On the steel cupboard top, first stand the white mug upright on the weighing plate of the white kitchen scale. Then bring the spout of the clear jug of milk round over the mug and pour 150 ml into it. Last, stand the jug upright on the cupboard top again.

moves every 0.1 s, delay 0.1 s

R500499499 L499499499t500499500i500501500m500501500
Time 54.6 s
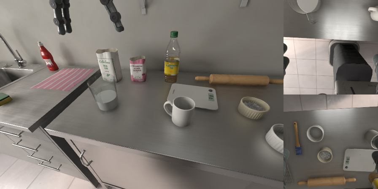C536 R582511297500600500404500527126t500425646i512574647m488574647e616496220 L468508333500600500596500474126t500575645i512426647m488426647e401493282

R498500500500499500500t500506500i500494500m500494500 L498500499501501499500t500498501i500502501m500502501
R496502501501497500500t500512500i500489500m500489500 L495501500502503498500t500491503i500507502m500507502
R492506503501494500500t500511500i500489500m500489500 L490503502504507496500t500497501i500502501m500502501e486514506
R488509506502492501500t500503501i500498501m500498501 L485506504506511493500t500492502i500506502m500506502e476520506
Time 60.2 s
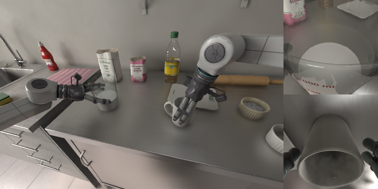C536 R534583335478597514445500417092t500446646i512554647m488554647e610522257 L449581367583541538541500409112t500564646i512435647m488436647e354556262

Rt500504500i500489500m500489500 Lt500499501i500504501m500502500
Rt500504500i500489500m500489500 Lt500485504i500516503m500512503
Rt500506500i500495500m500495500 Lt500470503i500528503m500523503
Rt500502500 Lt500464501i500530502m500527502
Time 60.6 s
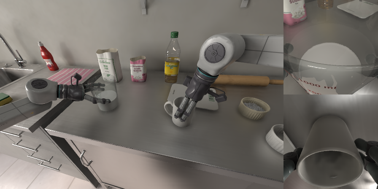C536 R534583335478597514445500417074t500452646i512542647m488542647e610522257 L449581367583541538541500409108t500563646i512436647m488440647e354556262

Rt500516498i500488498m500488498 Lt500463499i500532501m500529500
Rt500529495i500477496m500477496 Lt500462499
Rt500534493i500474494m500474494 Lt500462498
R500497498t500536492i500470494m500470494
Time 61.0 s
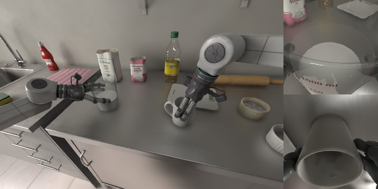C536 R534583335478597514445500417070t500454646i512541647m488541647e610522257 L449581367583541538541499409105t500562647i512438647m488441647e354556262

R500492498i500470493m500470493
R501485499
R502475500
R503466503500501500500
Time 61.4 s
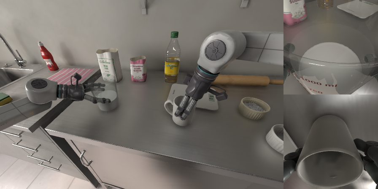C536 R534580335478597514445500417069t500454645i512541646m488540647e610521256 L449581367583541538541499409105t500561646i512438647m488441647e354556261

R508464515500506500500
R515470528500510500500
R521483539500513500500
R524493544500515500500
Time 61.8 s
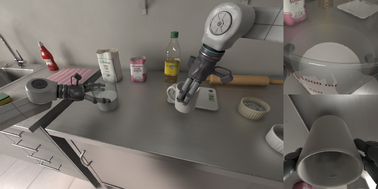C536 R537567342480597516439500421069t500454645i512541646m488540647e606518258 L449581367583541538541499409105t500561646i512438647m488441647e354556262

R524499545501515500500
R523500544501515500500
R521504541501514500500
R518509534501512499500
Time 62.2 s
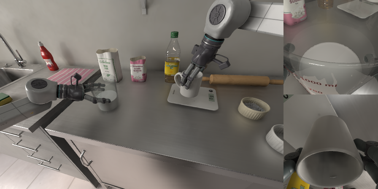C536 R547567362483597519423499437069t500454645i512541646m488540647e597521265 L449581367583541538541499409105t500561646i512438647m488441647e354556261

R513516522501508499500
R507519510501504500500
R504516503501502500500
R502510500
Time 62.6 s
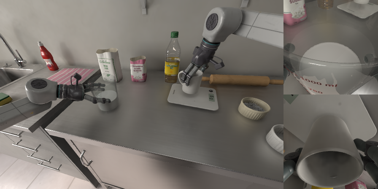C536 R553573373486597521415499447069t500454645i512541646m488540647e591527271 L449581366583541538541499409105t500561646i512438647m488441647e354556261

R500503498
hold
hold
hold
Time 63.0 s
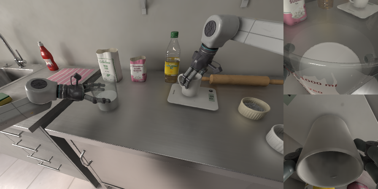C536 R553577374487597522415500448069t500454645i512541646m488540647e592528271 L449581367583541538541499409105t500561646i512438647m488441647e354556261

R501499498
R501501498e496501502
R501503498
R501503498
R501503498
